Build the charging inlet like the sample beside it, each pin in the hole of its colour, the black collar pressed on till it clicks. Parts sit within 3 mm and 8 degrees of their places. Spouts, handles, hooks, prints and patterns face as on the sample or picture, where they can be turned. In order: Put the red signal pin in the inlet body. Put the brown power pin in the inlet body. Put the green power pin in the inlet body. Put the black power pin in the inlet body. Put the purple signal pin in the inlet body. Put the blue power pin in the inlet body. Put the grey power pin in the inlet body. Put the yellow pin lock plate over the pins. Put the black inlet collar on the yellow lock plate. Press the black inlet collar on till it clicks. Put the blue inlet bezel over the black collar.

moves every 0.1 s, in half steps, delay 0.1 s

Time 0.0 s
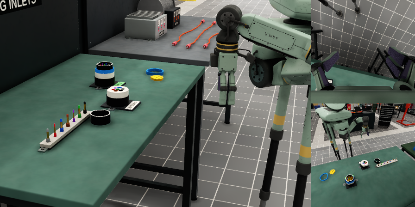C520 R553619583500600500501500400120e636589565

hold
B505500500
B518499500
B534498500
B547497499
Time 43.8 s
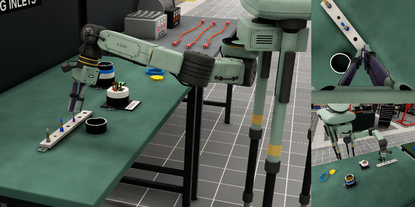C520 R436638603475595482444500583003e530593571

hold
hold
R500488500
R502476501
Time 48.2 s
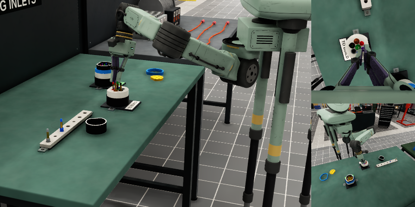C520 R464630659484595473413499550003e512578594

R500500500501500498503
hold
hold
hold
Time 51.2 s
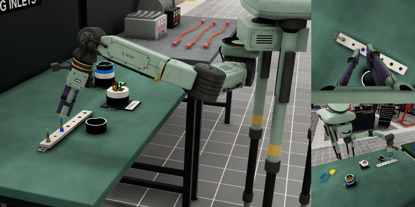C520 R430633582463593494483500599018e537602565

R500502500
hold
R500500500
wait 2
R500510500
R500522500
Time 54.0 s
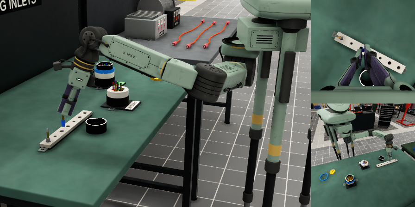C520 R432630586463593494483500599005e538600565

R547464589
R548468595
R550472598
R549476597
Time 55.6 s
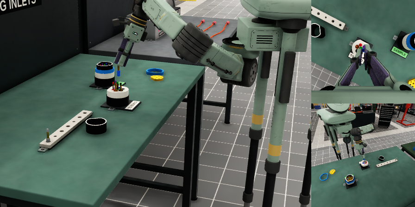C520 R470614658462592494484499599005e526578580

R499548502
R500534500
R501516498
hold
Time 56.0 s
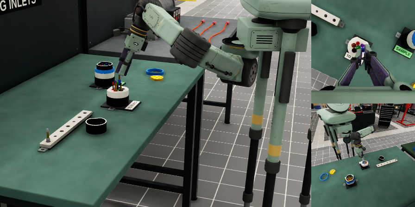C520 R470623659463593495484499599005e525581579

R500500500
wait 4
R500506500
R500512500
R500516500
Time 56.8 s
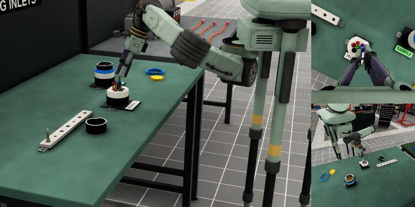C520 R470624659463593495484499599005e525581579

R500516500
R500520500
R500526500
R500528500e494516499
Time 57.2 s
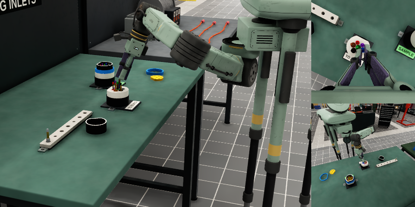C520 R470627659462592495484499599005e525582578

R500524500e494516499
R500516500
hold
hold
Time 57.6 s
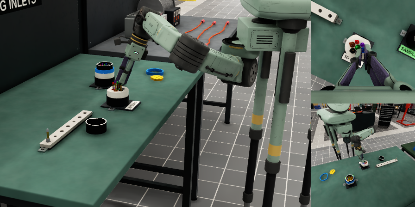C520 R470630659462592495484499599005e525584578

R500504500
R500500500499500497510
R500500500499500497505
hold
hold
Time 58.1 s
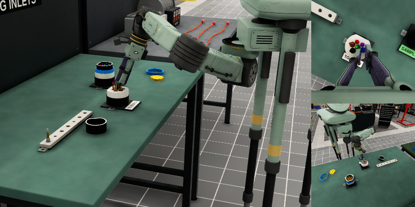C520 R470630659463593494484500599011e524584578

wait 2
R500488500500500500507
R498474499
R493458489501500503500
R486450473500502504500
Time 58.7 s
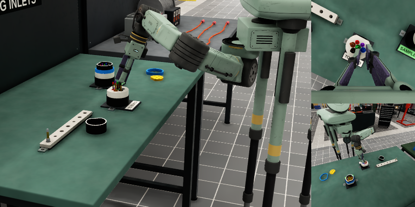C520 R469626659463593494484499599018e525582578

R475456445499502506500
R463468422498502508500
R457486406499502509500
R454500399500502507500
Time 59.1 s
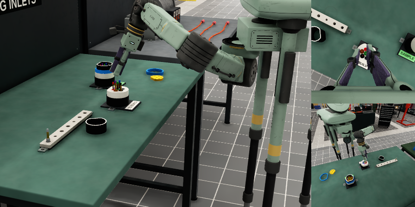C520 R463618646458591494486500599018e534585572

R454508399499504506500
R453512397499504506500
R454512399498502508500
R454512399498502508500
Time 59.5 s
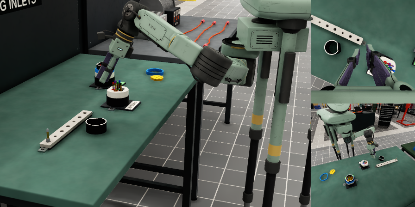C520 R453620624454589496488499599018e543593565

R454514399499502506500e523542481
R454514399499502506500
R452514398498502508500
R452512398498502508500
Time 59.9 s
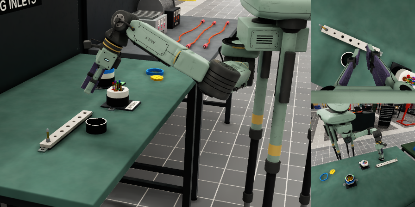C520 R443622603450587496490499600018e547601561

R454512399498502508500
R454514399498502508500
R454518399500502507500
R454520402500502507500
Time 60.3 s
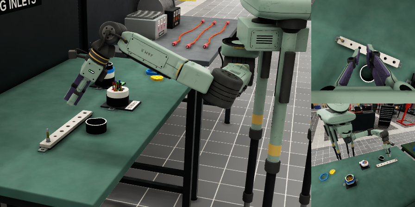C520 R433625581446584496492500600018e548606560

R459526414498502508500
R465528430498502508500
R476528455
R487524478
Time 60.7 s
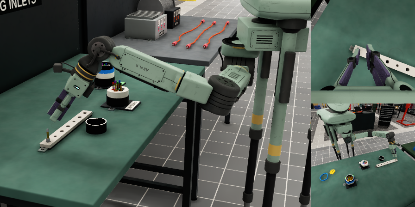C520 R425631563442582497494499600018e546611561

R496512495498500503500
R498504499
hold
hold
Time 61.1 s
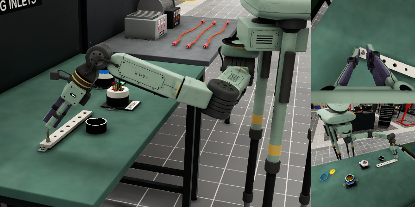C520 R424634562441581496494500600018e546613560

hold
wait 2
R500510500
R500518500
R499524502
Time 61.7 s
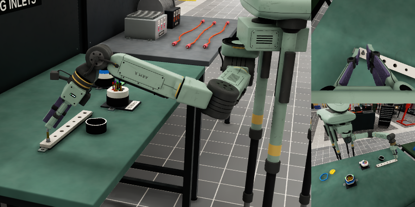C520 R424635562441581496494500600018e546614560

R499520502
R502514501
hold
hold
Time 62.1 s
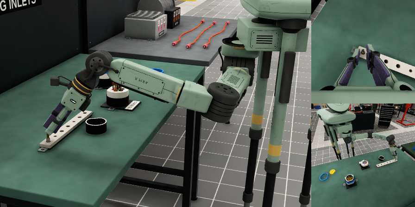C520 R424638562441581496494500600018e547615560

R500500500501500498482
hold
R499500502500500500500
hold
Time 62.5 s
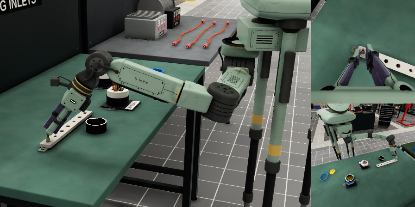C520 R424639562442581497494500600011e547615560

R500500500
hold
hold
hold
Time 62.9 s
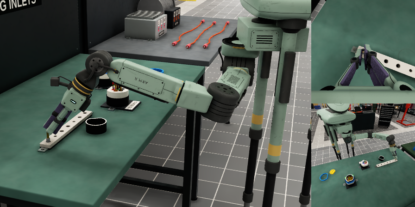C520 R424638562441581496494500600005e547615560

hold
hold
R500490500
R501478503
R505466510
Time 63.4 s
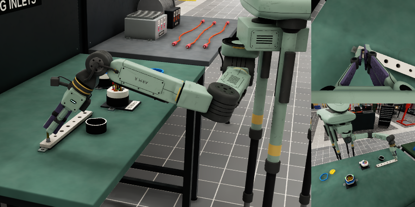C520 R424637562441581496494500600005e546614560

R513460524
R527458549
R538462572500502500500
R544468585
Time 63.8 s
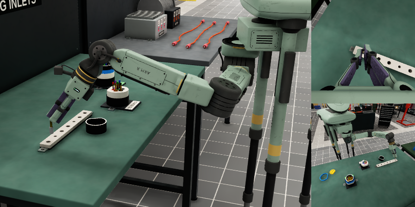C520 R428629570441581496494500600005e549610559

R547474589
R549478593501502498500
R550480596e511490497
R549480593503502499500
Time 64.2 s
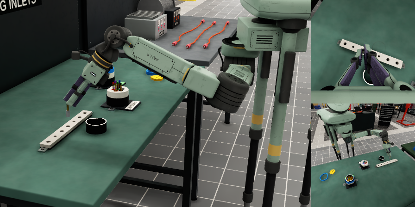C520 R439623589441581496495501600005e553606559

R550480596503502499500
R551480594501502498500
R550480596
R550480596501502498500
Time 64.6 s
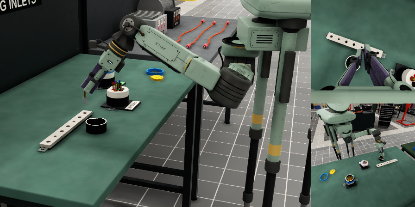C520 R449619609441581497496500600005e552601560

R549480593
R549480593
R549482593501502498500
R548480595501504498500
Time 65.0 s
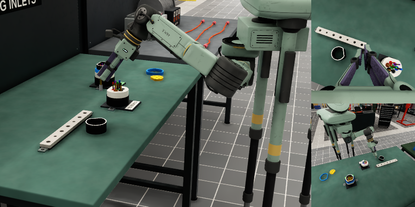C520 R459615626441581498496500600005e549595562

R547482592
R545486588
R541494579502502501500
R532508559
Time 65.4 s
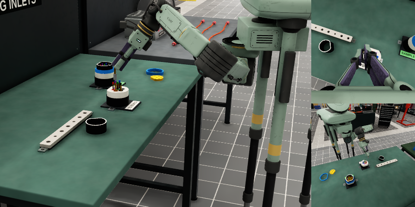C520 R470611648441581499498500600005e540583569

R522522541
R507540519501502498500
R501550505
R500544500
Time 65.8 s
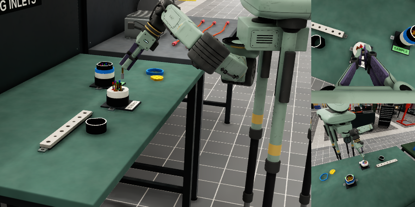C520 R474618655441581500499499600005e538583570

R501532498
R501516498
R500506500
hold
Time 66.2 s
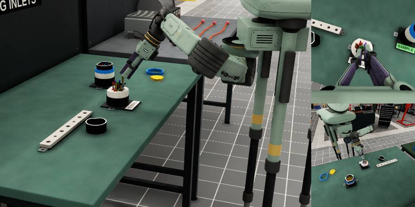C520 R474623655441581500499499600005e537585569

hold
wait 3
R500504500
R500510500
R500516500
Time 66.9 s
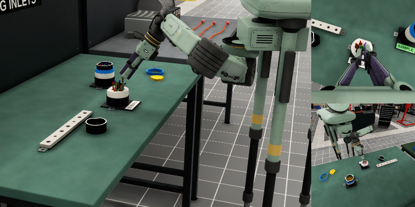C520 R474624655441581500499499600005e537585569

R500518500
R500520500
R500524500
R500526500
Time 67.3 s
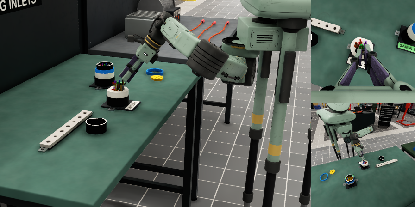C520 R474627655441581500499499600005e537586569

R500524500
hold
hold
R500504500
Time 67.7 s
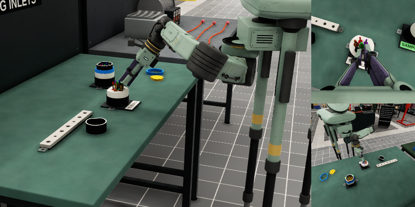C520 R474630655440580500499499600005e537587569

R500500500499500497510
R500500500499500497505
hold
hold
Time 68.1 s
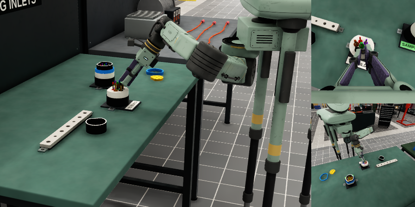C520 R474630655441581500499499600011e537587569

hold
hold
R500490500500502500540
R501480503500504500540
R505474515499508495540
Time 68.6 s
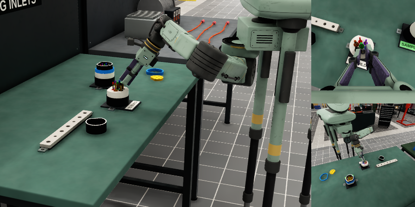C520 R474628655442581501501499600019e537587569

R511476532496516491540
R518484555494524487540
R524494576492528483535
R531504591491532480500
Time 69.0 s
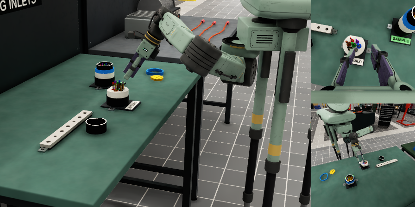C520 R478625666450586506516503599053e529582575

R533510595492532483500e413504566
R536514599492532483500e402522576
R534516598492530483500e413510585
R537518602491532480500
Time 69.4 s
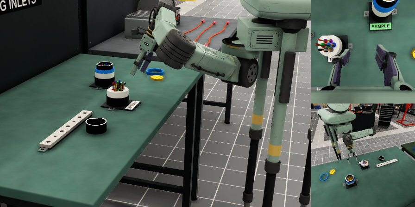C520 R484627684462592509536506593070e515583586

R537518602490532482500
R535518601492532483500
R535516601492530483500
R534516598492530483500
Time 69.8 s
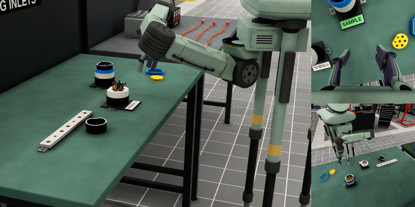C520 R492631708478597509560506580070e498581613

R534518598492532483500
R535522596491532480500e464520609
R532526590492532483500e471528606
R527530575492528486500
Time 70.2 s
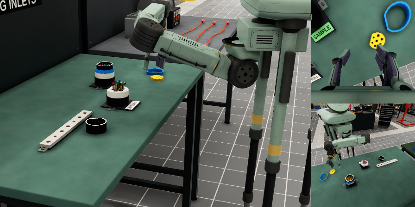C520 R500636728493600505577503564070e491584637

R521532557493524489500
R511526535495518492500
R505520515496510495500
R502512504
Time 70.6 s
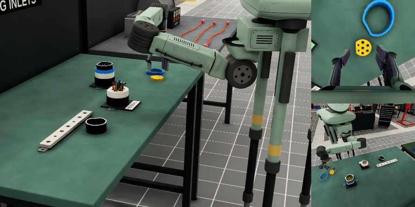C520 R503641737500600500585500553070e489588648

R502504501500502500500
R500500500
hold
hold
hold
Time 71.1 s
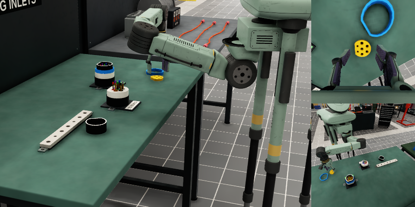C520 R503642737500600500586500552070e489588648

hold
R500506500
R500514500
R498524499
R498530499
R498526499500498500500
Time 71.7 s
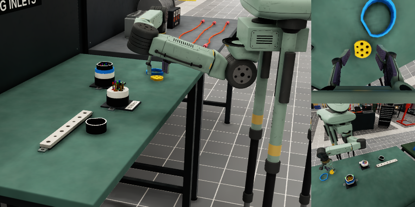C520 R503646737500600500586500552070e488590648

R501518498
R501510498
R500504500
hold
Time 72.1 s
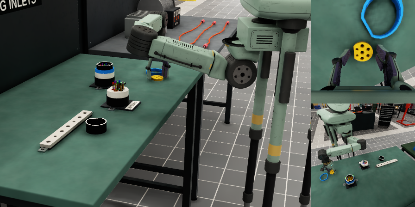C520 R503649737500600500585500552070e488591648

R499500502500500500460
R500500500500500500460
R500500500500500500460
R500498500500500500460
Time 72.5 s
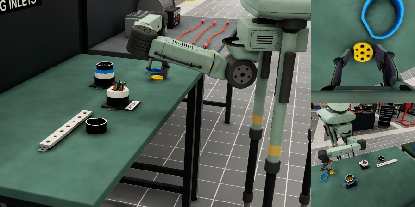C520 R503649737500600500585500553058e488591648

R500498500500500500460
R500500500500500500460
R500500500500500500490
R500500500500500500490
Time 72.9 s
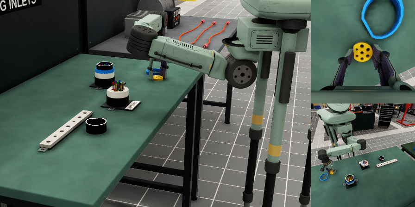C520 R503649737500600500585500553050e488591648

R500500500500500500490
hold
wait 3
R499488497500502500500
R498474492500506500500
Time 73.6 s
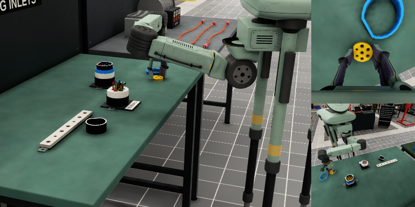C520 R503649737500600500585500552050e488591648

R488462469500514500500
R476456443500520500500
R464456420501524498500
R458460407500528500500
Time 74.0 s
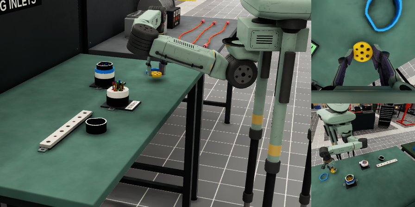C520 R499640728500600500591500543050e489589636

R457468401500528500500
R455470398497528501500
R456472399497526501500e529498410
R456472399498526499500e538488411
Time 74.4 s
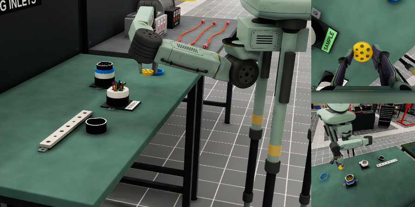C520 R490633707500600501597500523050e494590616

R455472398498526499500e539494416
R454472399498526499500e545490422
R456472399497526501500e551482428
R458472400499526502500e549488434
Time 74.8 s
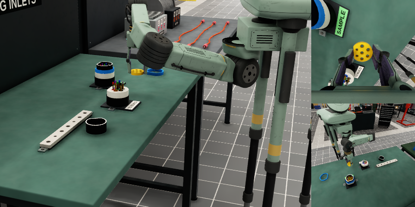C520 R480627685500600500600500504050e504587598

R455474400499528502500e553484439
R454480399500528500500e549492446
R458488404498528499500e540504454
R464498417499528502500e539494463
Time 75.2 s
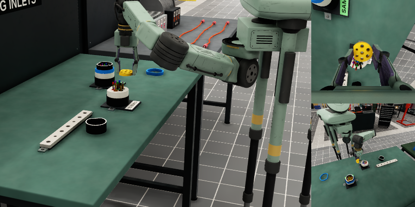C520 R472623667500600500599500486050e512586589

R475510445499522502500e532490475
R489514472499512502500
R496512491
R498506499498502499500
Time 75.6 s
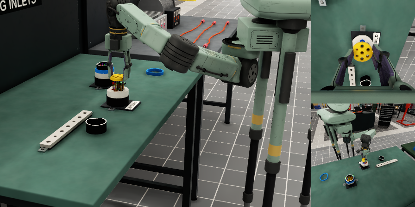C520 R466624654499600500596501471050e518586583

hold
hold
hold
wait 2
R500506500
